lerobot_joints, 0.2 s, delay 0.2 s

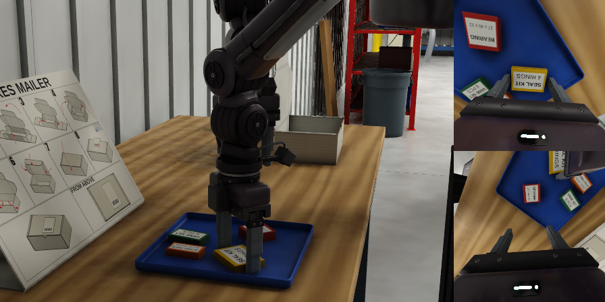R joints 88 24 -114 107 -67 -9 73, 383 -67 121, 0 0 -100, 99 15 0, 72. L joints 81 18 -124 83 -52 -5 -13, 450 98 19, 0 1 -100, -18 98 0, 81. Torso joints 837. Base. Camera 736 957 400, -29 -93 -23, -96 30 0
{"right_j1.pos": 88.0, "right_j2.pos": 23.8, "right_j3.pos": -113.9, "right_j4.pos": 107.5, "right_j5.pos": -66.5, "right_j6.pos": -9.2, "right_j7.pos": 73.4, "right_grip.pos": 66, "left_j1.pos": 80.8, "left_j2.pos": 18.1, "left_j3.pos": -124.3, "left_j4.pos": 83.3, "left_j5.pos": -52.4, "left_j6.pos": -5.0, "left_j7.pos": -13.1, "left_grip.pos": 74, "t1.pos": 836.8, "forward.pos": 0.0, "left.pos": 0.0, "turn_left.pos": 0.0}

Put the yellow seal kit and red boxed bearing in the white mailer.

{"right_j1.pos": 88.0, "right_j2.pos": 23.8, "right_j3.pos": -113.9, "right_j4.pos": 107.5, "right_j5.pos": -66.5, "right_j6.pos": -9.2, "right_j7.pos": 73.4, "right_grip.pos": 66, "left_j1.pos": 81.1, "left_j2.pos": 18.4, "left_j3.pos": -124.0, "left_j4.pos": 83.8, "left_j5.pos": -52.8, "left_j6.pos": -5.1, "left_j7.pos": -12.4, "left_grip.pos": 54, "t1.pos": 836.8, "forward.pos": 0.0, "left.pos": 0.0, "turn_left.pos": 0.0}
